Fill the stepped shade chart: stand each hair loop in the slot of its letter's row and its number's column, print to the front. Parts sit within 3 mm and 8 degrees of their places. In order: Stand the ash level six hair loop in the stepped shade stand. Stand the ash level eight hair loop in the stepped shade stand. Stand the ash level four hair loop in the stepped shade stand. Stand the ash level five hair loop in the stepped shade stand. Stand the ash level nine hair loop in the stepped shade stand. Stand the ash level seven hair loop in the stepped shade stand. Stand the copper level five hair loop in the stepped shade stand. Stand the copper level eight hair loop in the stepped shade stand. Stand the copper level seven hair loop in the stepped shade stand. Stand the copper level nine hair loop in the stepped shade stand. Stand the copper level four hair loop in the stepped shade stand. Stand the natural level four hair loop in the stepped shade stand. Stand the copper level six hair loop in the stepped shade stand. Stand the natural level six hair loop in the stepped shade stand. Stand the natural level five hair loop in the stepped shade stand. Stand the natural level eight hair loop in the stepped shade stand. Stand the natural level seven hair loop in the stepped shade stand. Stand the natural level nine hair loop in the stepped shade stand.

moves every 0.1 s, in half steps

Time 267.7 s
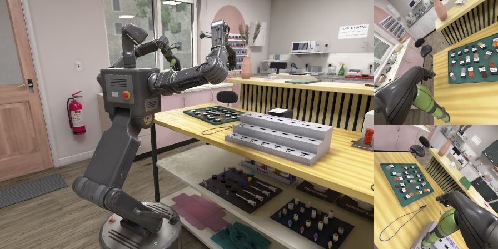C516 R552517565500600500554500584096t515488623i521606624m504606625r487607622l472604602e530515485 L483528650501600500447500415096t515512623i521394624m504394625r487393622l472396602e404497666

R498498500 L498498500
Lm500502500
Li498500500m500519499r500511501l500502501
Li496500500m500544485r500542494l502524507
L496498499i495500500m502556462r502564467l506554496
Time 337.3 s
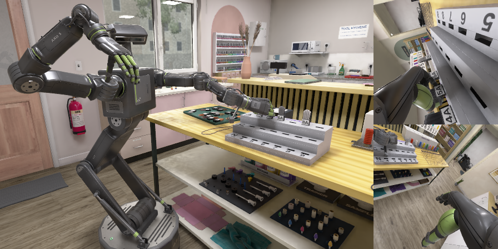C516 R448518442500600500593500463096t515488623i521606624m504606625r487607622l472604602e365515449 L604572527568542560433502574015t515474624i515432626m507456567r490458559l479459553e524536585

L499498502
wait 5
Lt500497499i501504499
Lt500499500i500501500
L499498502t500501500i500499500
Lt500503500i500496500
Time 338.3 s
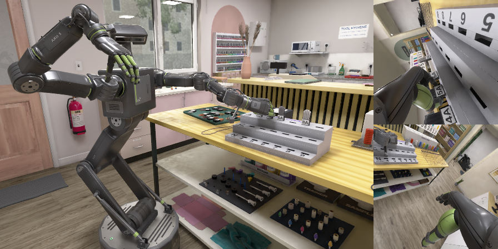C516 R448518442500600500593500463096t515488623i521606624m504606625r487607622l472604602e365515449 L604572527568542560433502574017t515475624i515431626m507456567r490458559l479459553e524536585

Lt500505500i500495500
hold
Lt500502500m500500503r500501503l500501502
Lm500500505r500502503l500501504
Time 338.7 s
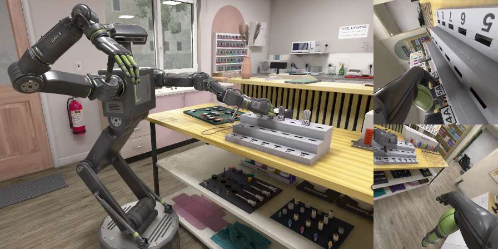C516 R448518442500600500593500463096t515488623i521606624m504606625r487607622l472604602e365515449 L604572527568542560433502574023t515480624i515427626m507456567r490458560l478460554e523536585

L496494501m499500506r500502504
L485482498499500502500r500501503l501501504
L471466501497500505500l500500502
L464448522491500513500m500500502r500500502l500500502e515456542
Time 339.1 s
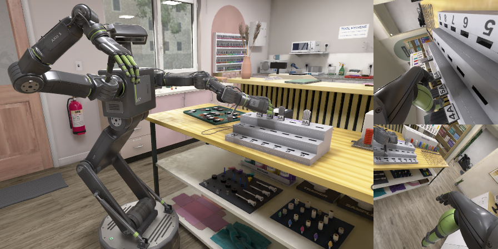C516 R448518442500600500593500463096t515488623i521606624m504606625r487607622l472604602e365515449 L601569527567544559433501575023t515480624i515426626m506457573r490460564l479461559e524533586

L460438545485500520500r500500502l500500501
L462432570481500523500
L464440586480500526500t500502500i500499499
L467458597480500526500
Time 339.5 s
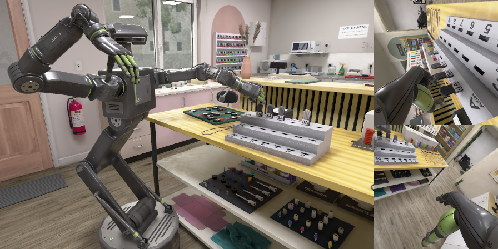C516 R448517442500600500593500463096t515488623i521606624m504606625r487607622l472604602e366515449 L592556539559562552434501575024t515480624i515426626m506457574r490460566l478461560e528523607

L467476604480502526500
L467496606480502528500
L470510607480502528500e482506620
L472520606480504528500
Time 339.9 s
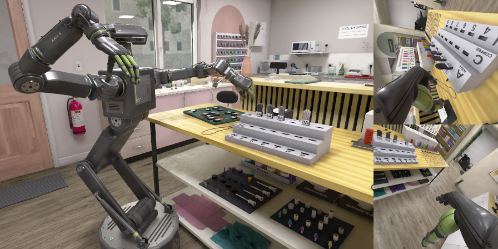C516 R448517442500600500593500463096t515488623i521606624m504606625r487607622l472604602e366515449 L586555558549577542435500576026t515481624i515425625m506457574r490460566l478461560e526524634

L474524606480504528500
L476526605480504526500
L476524605482504525500
L476524605482504525500
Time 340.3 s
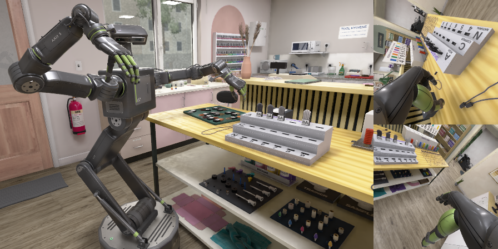C516 R448517442500600500593500463096t515488623i521606624m504606625r487607622l472604602e366515449 L579562583532591526439499579026t515481624i515425625m506457574r490460566l478461560e516529658

L478524605482506525500
L478524605482506525500
L478522605484506525500
L479522604484506525500
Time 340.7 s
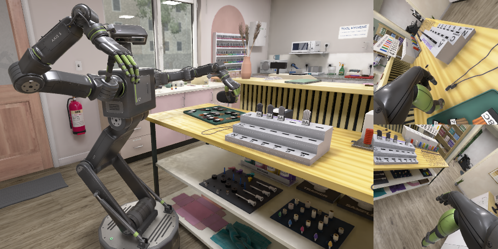C516 R448517442500600500593500463096t515488623i521606624m504606625r487607622l472604602e366515449 L573567606515598512442499582026t515481624i515425625m506457574r490460566l478461560e502533674

L479524603484506525500
L479526603484506525500
L478526601486508524500
L478526601486508524500
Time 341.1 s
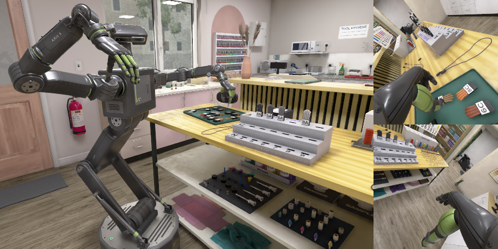C516 R448517442500600500593500463096t515488623i521606624m504606625r487607622l472604602e366515449 L567573628497600499447499585026t515481624i515425625m506457574r490460566l478461560e491534682

L476528599486508524500
L474532600487508522500
L474534598487508522500
L473538594488508524500
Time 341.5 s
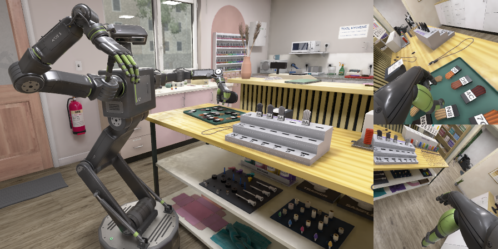C516 R448517442500600500593500463096t515488623i521606624m504606625r487607622l472604602e366515449 L560580650480597489452500588026t515481624i515425625m506457574r490460566l478461560e487534684

L469544589489508521500
L471546578490506519500
L474546567492506517500
L481542546495504512500
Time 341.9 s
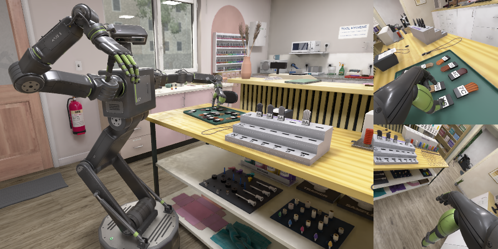C516 R448517443500600500593500463096t515488623i521606624m504606625r487607622l472604602e366515449 L553590668465592482456501590026t515481624i515425625m506457574r490460566l478461560e491537682

L489534528500502506500e516504490
L493518512
hold
hold
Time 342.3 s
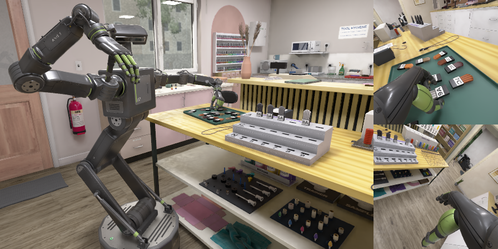C516 R448517442500600500593500463096t515488623i521606624m504606625r487607622l472604602e366515449 L551595671462591482457500590026t515481624i515425625m506457574r490460566l478461560e493538681

hold
hold
hold
L501498496
L502498493
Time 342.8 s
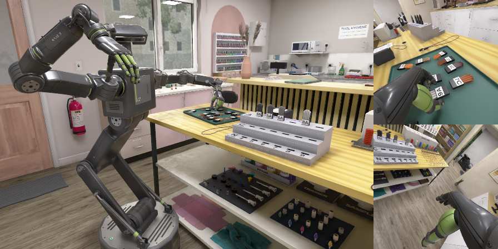C516 R448517442500600500593500463096t515488623i521606624m504606625r487607622l472604602e366515449 L551595671462591482457500590026t515481624i515425625m506457574r490460566l478461560e493538681

hold
hold
hold
L501506498499498502500
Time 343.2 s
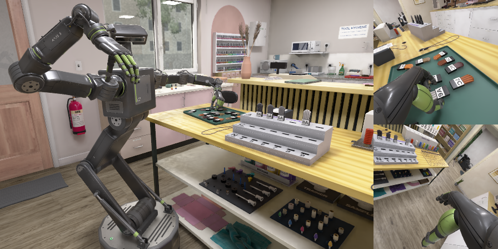C516 R448517442500600500593500463096t515488623i521606624m504606625r487607622l472604602e366515449 L551595671462591482457500590026t515481624i515425625m506457574r490460566l478461560e493538681

L501514496
L501520498
L500522500
L500516498
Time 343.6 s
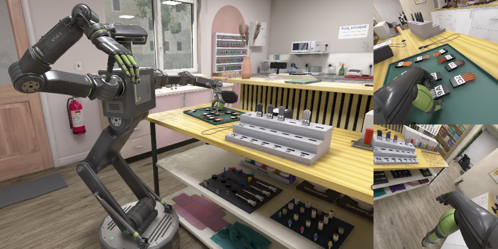C516 R448517442500600500593500463096t515488623i521606624m504606625r487607622l472604602e366515449 L552599670461590481456500590026t515481624i515425625m506457574r490460566l478461560e495539680

L500510498t500495500i500505500
Li500510500
L500502500t500495500
Lt500496500i500504500
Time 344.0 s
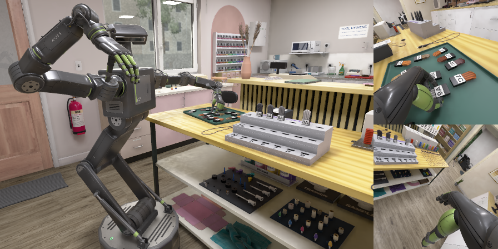C516 R448517442500600500593500463096t515488623i521606624m504606625r487607622l472604602e366515449 L552601670462590481456500590018t515477624i515432625m506457574r490460566l478461560e495540679

Lt500501500i500499500
Lt500496499i500503499m500500499
Lt500492498i501508498m500500497r500499498l501500498
Lt500494499i500506499r500500497
L500498498t500496500i500504500m500500497l501500497
L500496498m500500497r500500497
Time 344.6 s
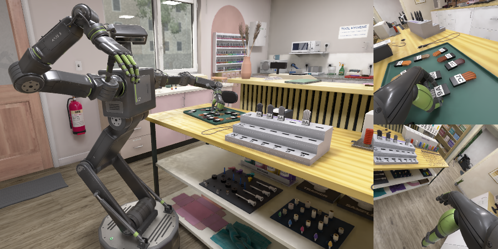C516 R448517442500600500593500463096t515488623i521606624m504606625r487607622l472604602e366515449 L552601670462590481456500590016t515476624i515433625m506457571r490460563l479461557e495540679

L502480493m500500497l500500497
L507462486501500496500t501494499i501506499m500500497r500499498l500499498
L516450467501500489500
L525442446500500484500
